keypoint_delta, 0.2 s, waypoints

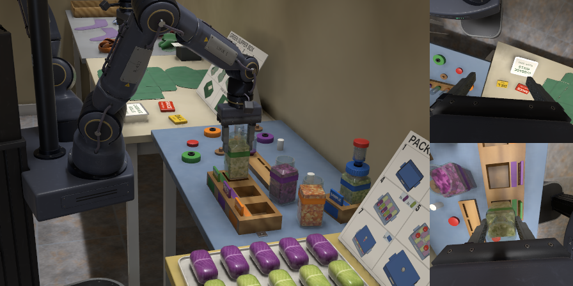R 82 611 1440, 0 100 0, -96 0 -29, 58. L -270 456 1899, 0 100 0, -51 0 86, 110. Base. Camera 742, 1 39 92, 100 -3 0

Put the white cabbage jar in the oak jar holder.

R500509501489500497509500502 L499500500501500500501500500 B500500500
